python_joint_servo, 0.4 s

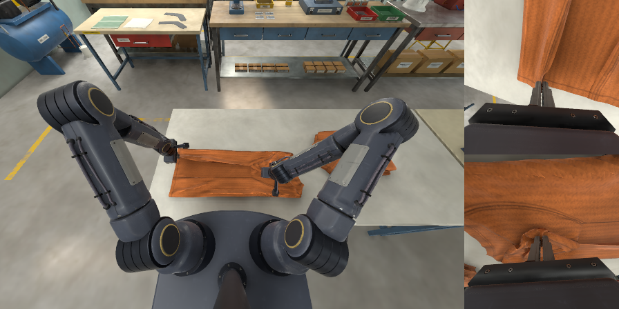R joints 21 51 18 134 -141 42 123, 394 -189 837, 42 0 -91, 0 100 0, 5. L joints 7 43 -13 110 -53 8 -52, 484 297 852, 29 2 -96, -95 -7 -29, 2. Torso joints 580. Base. Head 0 58. Camera 42 0 1579, 53 0 -85, 0 -100 0
right.servo_j([0.374, 0.889, 0.310, 2.339, -2.453, 0.736, 2.153])
right.gripper.move(0.005)
left.servo_j([0.122, 0.759, -0.221, 1.921, -0.929, 0.136, -0.902])
left.gripper.move(0.002)
torso.move(0.580)
base.move(0.000, 0.000, 0.000)
head.move(0.001, 1.011)

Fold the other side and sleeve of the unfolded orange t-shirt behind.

right.servo_j([0.374, 0.889, 0.310, 2.339, -2.453, 0.735, 2.152])
right.gripper.move(0.000)
left.servo_j([-0.142, 0.911, -0.629, 2.014, -0.905, -0.294, -0.840])
left.gripper.move(0.000)
head.move(-0.001, 1.011)
